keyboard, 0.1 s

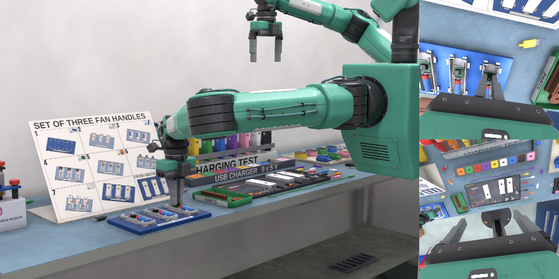R 188 20 1947, 0 100 0, 73 0 68, 110. L -94 416 1597, 0 100 0, 73 0 68, 11. Base. Camera 1255, 0 15 99, 100 0 0

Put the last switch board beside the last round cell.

L> f1 x3
